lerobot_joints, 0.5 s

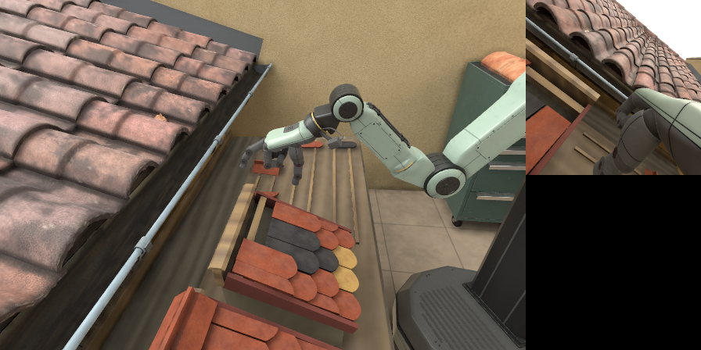R joints 11 33 105 -7 -86 6, 753 -146 1034, 24 -9 -97, 91 -34 25, 82, tips 20 -1 149, 27 50 76, 5 149 145, -13 45 71. Torso joints 604. Base. Camera 862 491 1468, -10 -83 -55, -98 18 -10
{"j1.pos": 11.3, "j2.pos": 32.9, "j3.pos": 104.9, "j4.pos": -7.5, "j5.pos": -86.5, "j6.pos": 6.1, "grip.pos": 71, "thumb_x.pos": 19.7, "thumb_y.pos": -1.3, "thumb_z.pos": 148.8, "index_x.pos": 27.4, "index_y.pos": 50.0, "index_z.pos": 76.5, "middle_x.pos": 4.7, "middle_y.pos": 149.1, "middle_z.pos": 145.3, "ring_x.pos": -13.2, "ring_y.pos": 45.2, "ring_z.pos": 70.6, "t1.pos": 604.1, "forward.pos": 0.0, "left.pos": 0.0, "turn_left.pos": 0.0}

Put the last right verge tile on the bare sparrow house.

{"j1.pos": 22.2, "j2.pos": 35.0, "j3.pos": 91.2, "j4.pos": 2.0, "j5.pos": -78.9, "j6.pos": -3.1, "grip.pos": 71, "thumb_x.pos": 19.6, "thumb_y.pos": -1.5, "thumb_z.pos": 148.7, "index_x.pos": 27.5, "index_y.pos": 50.1, "index_z.pos": 76.8, "middle_x.pos": 4.5, "middle_y.pos": 149.8, "middle_z.pos": 144.7, "ring_x.pos": -13.1, "ring_y.pos": 44.7, "ring_z.pos": 71.0, "t1.pos": 604.1, "forward.pos": 0.0, "left.pos": 0.0, "turn_left.pos": 0.0}
